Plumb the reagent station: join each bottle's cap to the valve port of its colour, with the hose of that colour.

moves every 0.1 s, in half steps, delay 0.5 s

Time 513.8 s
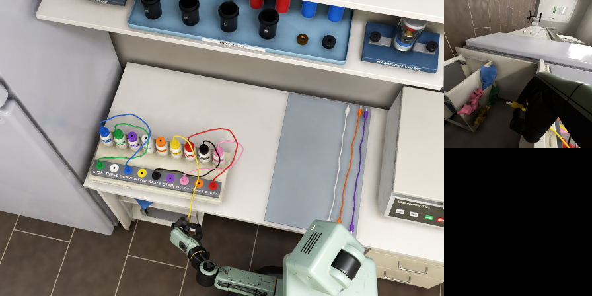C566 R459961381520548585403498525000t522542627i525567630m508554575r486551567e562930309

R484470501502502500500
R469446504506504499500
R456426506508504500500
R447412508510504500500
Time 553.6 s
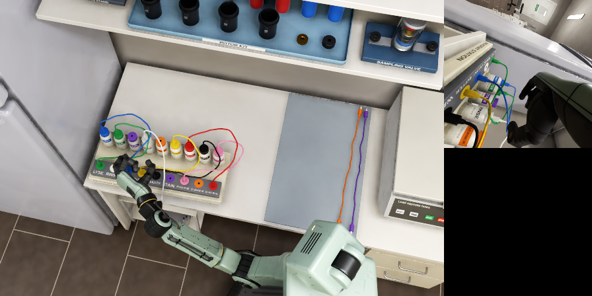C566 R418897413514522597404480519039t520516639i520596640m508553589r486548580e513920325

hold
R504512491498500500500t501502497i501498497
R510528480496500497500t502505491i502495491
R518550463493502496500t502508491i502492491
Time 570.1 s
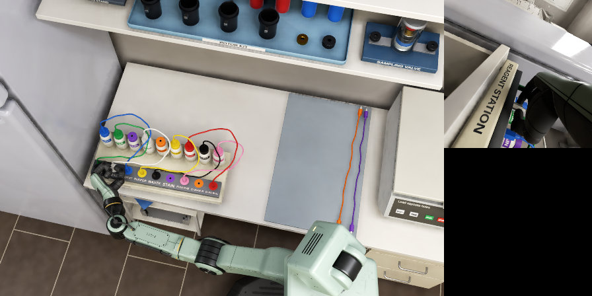C566 R393924425531521593407488534002t520540627i524569632m508554576r487551567e484898335

R499496504498500498500t501500501i499508501m500500507r500498507
Rt501503500m500500506r500500505
Rm500499505
R498502502i499506502m500500503r500500502
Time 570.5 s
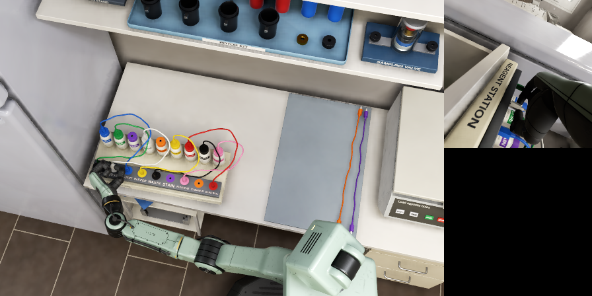C566 R393922426533522592406495535007t521536628i524572630m508553578r487551569e484897335

Rt500501500i499503502
Rt500504500i500498502r500500501
R497504504500504500500t500504500i500497501
Rt500504500i501496501
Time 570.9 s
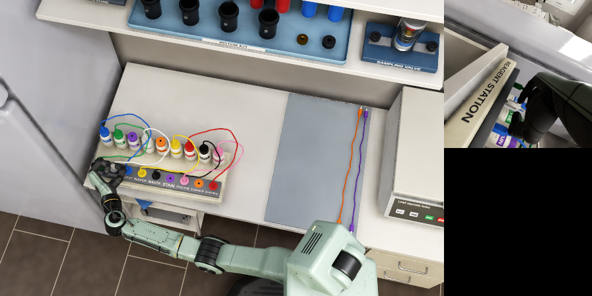C566 R393921426532523592406497534010t522535629i524576629m508553587r487548578e484898335

R502504502500502500500i501495500
Rt500497500i501495500
Ri500495500
Rt500499500i499500500
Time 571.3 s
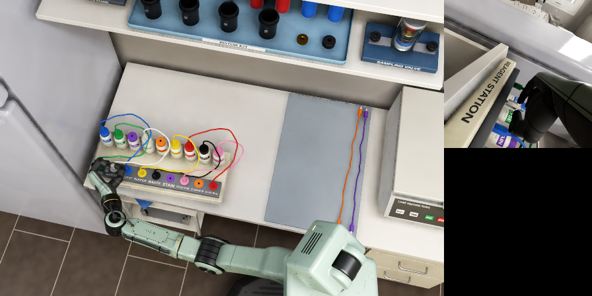C566 R393921426533523592406496535006t522539629i524574630m508553589r487548580e483897336

R500502500t501508497i501495497m500500499r500500498
Rt501512495i502491495m500500496r500500496
R502504500501500504500t501511495
R502508500501500506500t501510496m500500496r500500496
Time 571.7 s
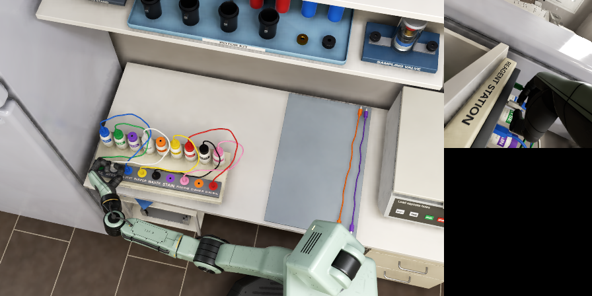C566 R393921426533523591406496535004t522537629i525568631m508553589r487548580e483897336

R502512500501500504500t502511496i502490495m500500496r500500497
R504516501501500506500t503513495i502488494m500500496r500500497
R504520501501500506500t503515493i502486492m500500496r500501497
R504526501503500507500t504517492i503484491m500500496r500501497
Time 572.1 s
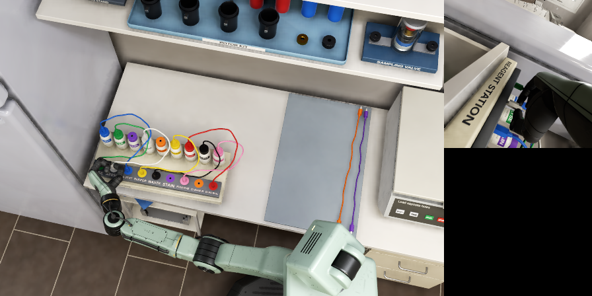C566 R393922426533523591407495535000t522541628i525567630m508553586r487548576e483897336

R506530501503500507500t505518491i502482489r500501497
R506534501501500504500t505520490i501481488m500500497r500501497
R506536501499500504500i504481488m500501497
R508538502499500504500t507519490r500501498
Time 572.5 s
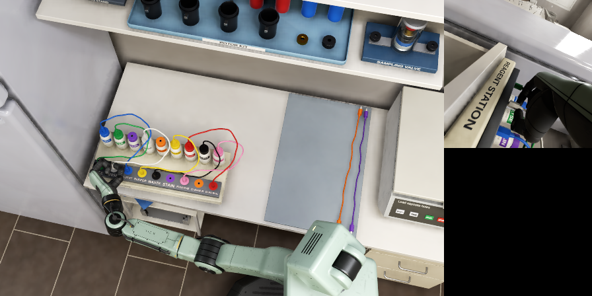C566 R393922426532524592407490535000t520542628i526567630m508553581r487549572e484898336

R508536502502500502500r500502499
R508532502
hold
hold
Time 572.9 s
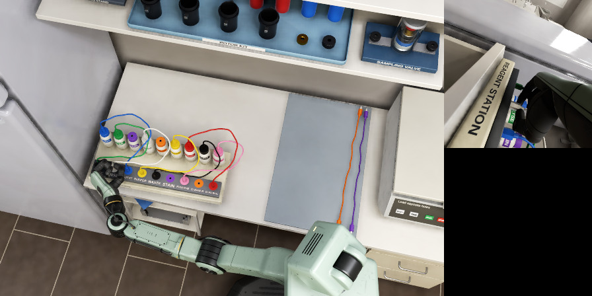C566 R393923426530525592408483535000t517543627i525567630m508553577r487550569e485898335

R506528501t504509496i502489494
R506526501t501500500i500499500
R506520501t500499500i500499500
R504512501i500499500
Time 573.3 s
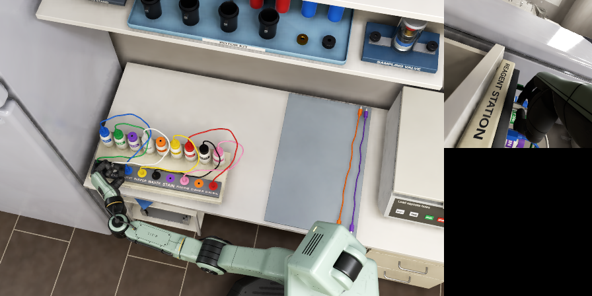C566 R393924426529525592408480535000t517544626i525568630m508554576r487552568e485899335

R500504500t501499500i500499499
R499500496t501498500i500500499
R497494485t502495500i500504499m500500501
R493490472t505492501i500507498m500499506r500498505
R490482455t505494502i500507499m500498509r500499506
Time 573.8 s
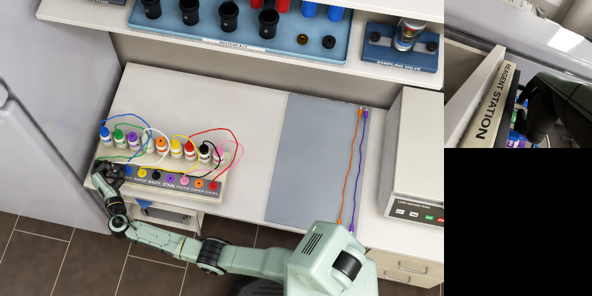C566 R393925426529525592408481535000t515543626i524570631m508554576r487552568e486899335

R491478441t504498502i500504500m500498509r500499506
R497474424500506498500t502501501i499500501m500500507r500499506
R507470412501512494500m500501505r500498505
R526468407502518488500r500498504
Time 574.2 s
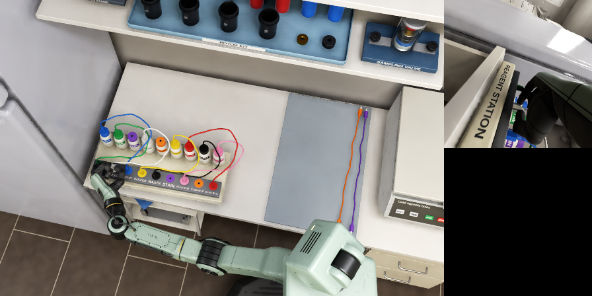C566 R392924423530525592408482535007t518538627i524574630m508554577r487551569e485900333

R546470409503526484500
R560474412506532481500r500500502
R568476413506536479500r500500501
R571478416504536480500
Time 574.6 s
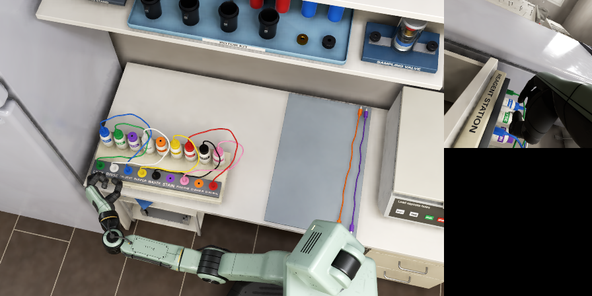C566 R392918407534524591409483538010t522536628i523577631m508552588r487549577e485902326

R574478425503532486500
R586484444501526496500
R599488464501522506500
R601494485499516514500
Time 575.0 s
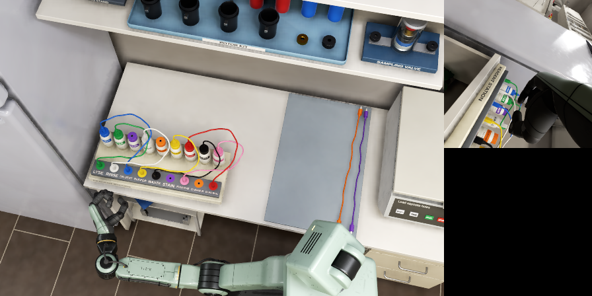C566 R405912387554515583417493556010t522536628i523577631m508553589r487548580e485903316

R598496499499510516500
R601498504497508516500
R611500503497508516500
R617500505497508516500
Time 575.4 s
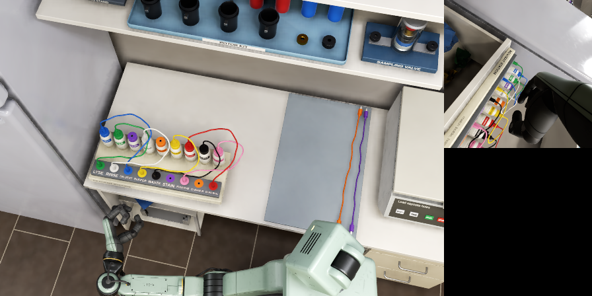C566 R424908374569513571429495570010t522536628i523577631m508553589r487548580e492909311

R619498505497510514500
R619498505498510510500
R620500503496510507500
R620502503497510506500
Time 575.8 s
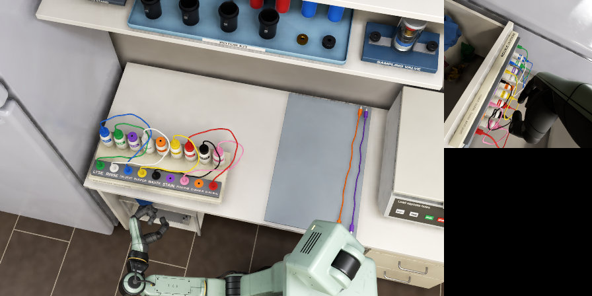C566 R447908374570524567433488573010t522536628i523577631m508553589r487548580e510920311

R619500505497510504500
R617500505496512501500
R617500505496512499500
R617502505496514497500
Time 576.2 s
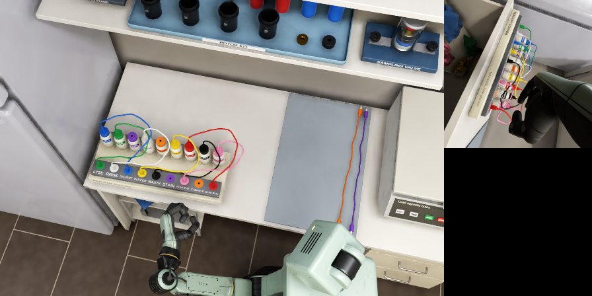C566 R473908374571533563439485577010t522536628i523577631m508553589r487548580e530927312

R619502505495518495500
R619500505495520495500
R617500507495524495500
R617502507493528493500
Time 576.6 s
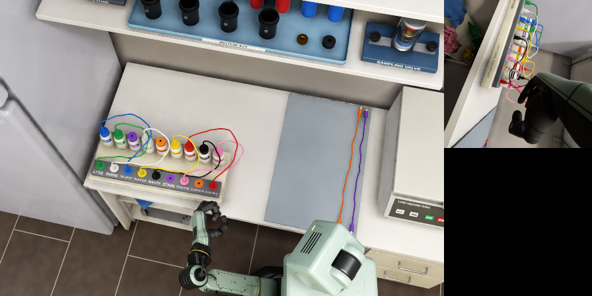C566 R499909375574537556444486582010t522536628i523577631m508553589r487548580e549930311

R617502507493534493500
R608502509495538495500
R596500509496540499500
R590500509496540499500
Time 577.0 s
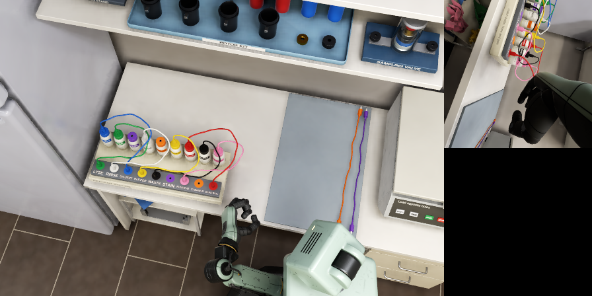C566 R525909376582537544456492589010t522536628i523577631m508553589r487548580e565929308

R578500517501540504500
R566500525506540509500
R559500532511540514500
R550498545520540522500
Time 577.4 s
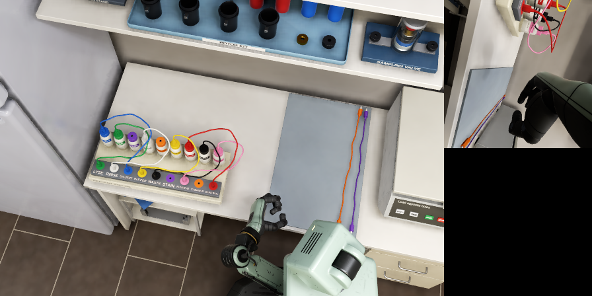C566 R549909376591536519481497598010t522536628i523577631m508553589r487548580e570929303

R544498556530540526500
R544500566535540529500
R549500573537540530500
R552500577541540528500
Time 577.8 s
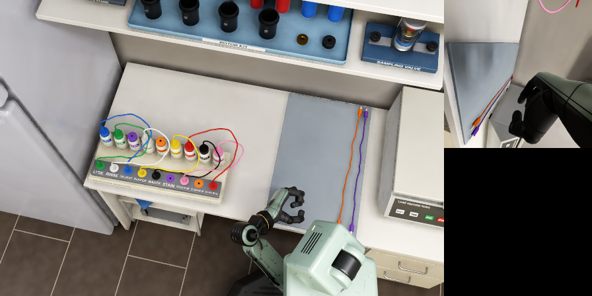C566 R564910380590543492512494599010t522536628i523577631m508553589r487548580e562930303

R556502580544540527500
R559504585544540527500
R562504590544540527500
R565504592546538525500
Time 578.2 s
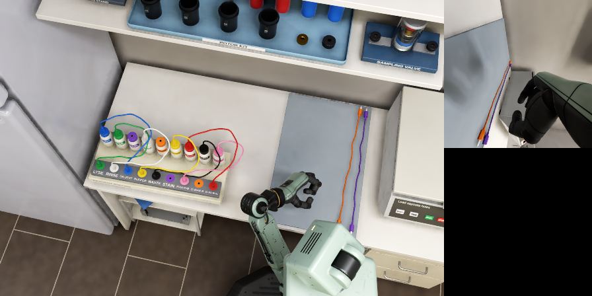C566 R573911393573565478544479587010t522536628i523577631m508553589r487548580e551930317

R567504595546538523500
R569506595544538523500
R569508597542538525500
R568508599540538524500
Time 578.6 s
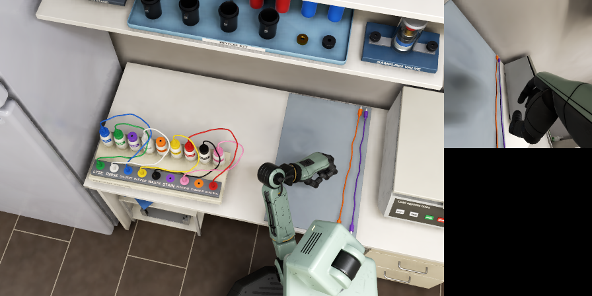C566 R584913411551584482573468560010t522536628i523577631m508553589r487548580e549927335

R569506597538540524500
R569506597534540523500
R567508595530540524500
R564512590524538523500
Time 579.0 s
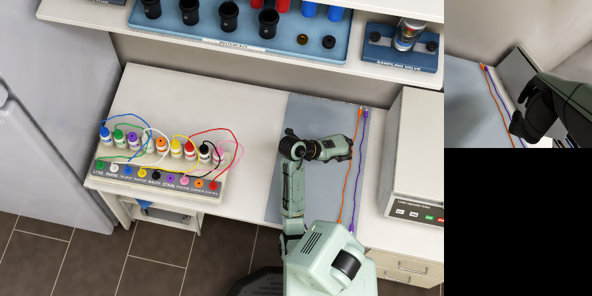C566 R598915432531595499592471525010t522536628i523577631m508553589r487548580e554921352

R556514580519532518500
R534508547512520511500
R513502515
hold
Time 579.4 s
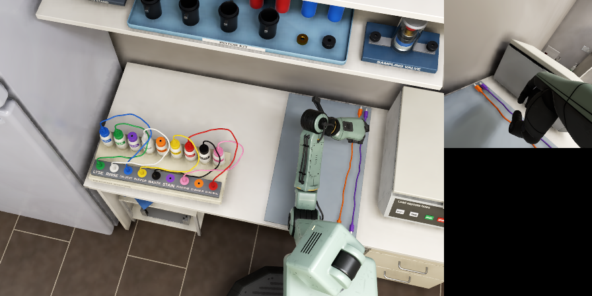C566 R611917454515598515599486491010t522536628i523577631m508553589r487548580e562910371

hold
hold
hold
R500500502
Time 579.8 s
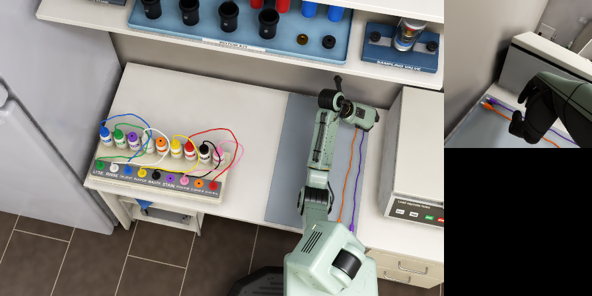C566 R618920465509597521597497475010t522536628i523577631m508553589r487548580e568902380

hold
hold
R502500500
hold
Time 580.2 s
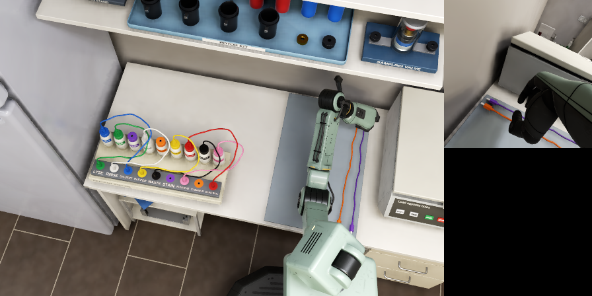C566 R618920465509597522597497475010t522536628i523577631m508553589r487548580e568902380

hold
R510520520502504502500
R519542540503508505500
R519554540503508505500
R512554531
R506540520
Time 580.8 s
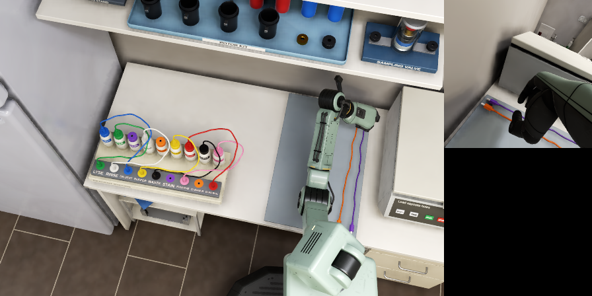C566 R619920466509597522597497475010t522536628i523577631m508553589r487548580e568902380

R504524511
R503512505
hold
hold
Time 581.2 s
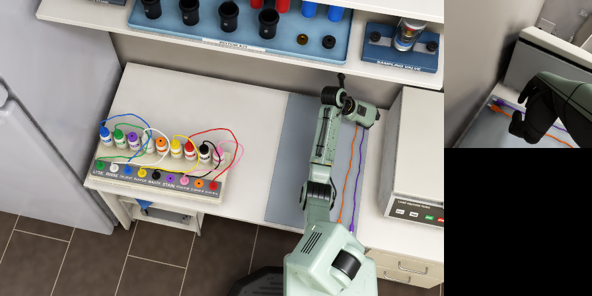C566 R622929473507597523595500470010t522536628i523577631m508553589r487548580e570897384

hold
hold
hold
hold
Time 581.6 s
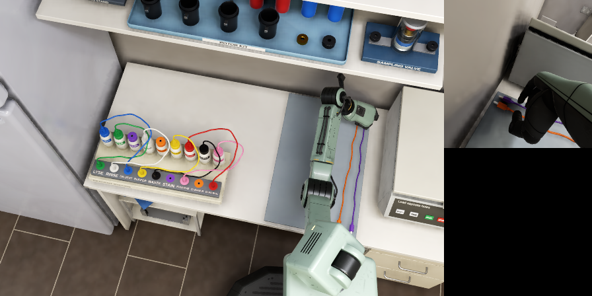C566 R622934475508597523595500470010t522536628i523577631m508553589r487548580e570897384

R498498500
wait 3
R503504507t500498500i500501500
R503510515500498500500
R506514524
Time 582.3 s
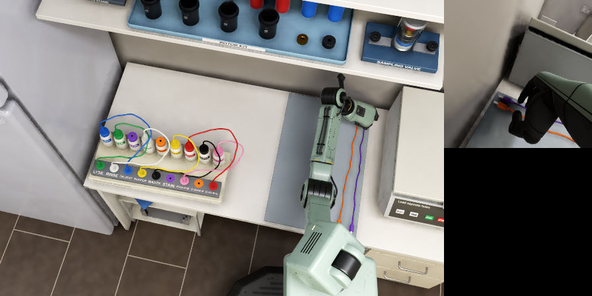C566 R622933475508597523595500470010t522536628i523577631m508553589r487548580e570897384

R507518528
R506520524
R503522515
R496518509502500500500
R491512506
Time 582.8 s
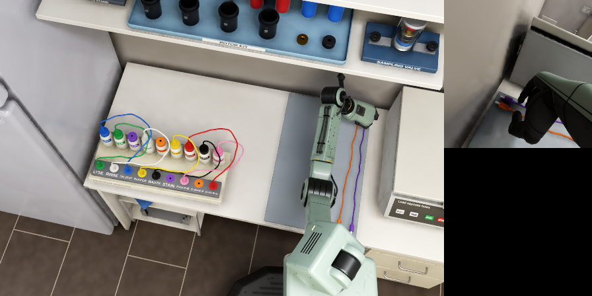C566 R623935477507597523596500471012t522535628i523578631m508553589r487548580e570894386

R485508505i500501500
R481510504
R481512504
R485518503
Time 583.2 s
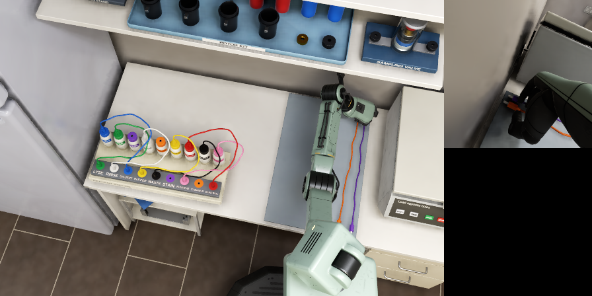C566 R624940482507597523596500471012t522534628i523578631m508553589r487548580e571891389

R491520502
R494518501
R496520499
hold
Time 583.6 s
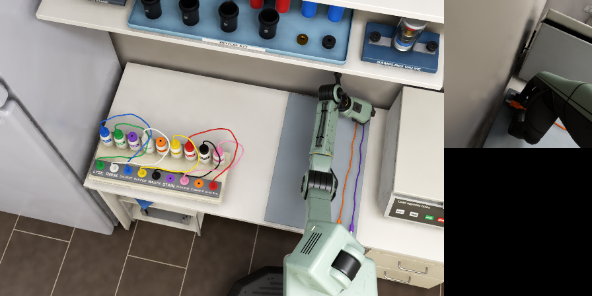C566 R621940483508597524596499471012t522534628i523579630m508553589r487548580e569890390

Ri499499501
Ri499498501
R498516500
R498506498i500498501
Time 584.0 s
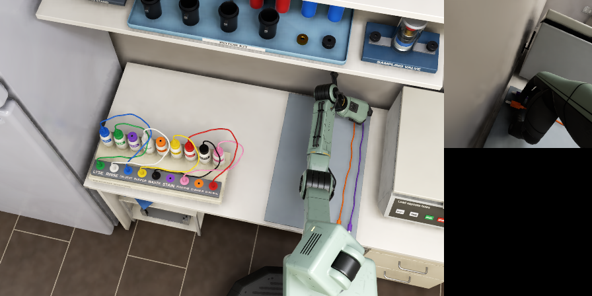C566 R619941484509597524596499471013t522534628i523579630m508553589r487548580e568890390

R497494495
R495480485
R493468474
R493470472i500500499
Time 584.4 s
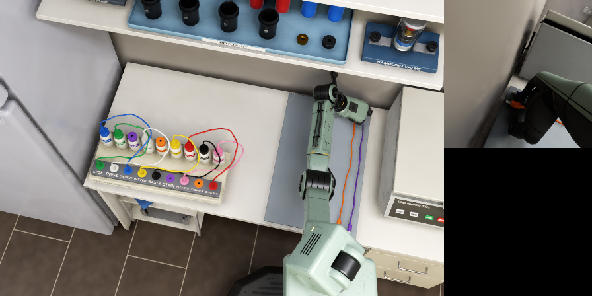C566 R619941484509597524596498471013t522534628i523579630m508553589r487548580e568890390

R494480476i500501499
R496492487
hold
hold
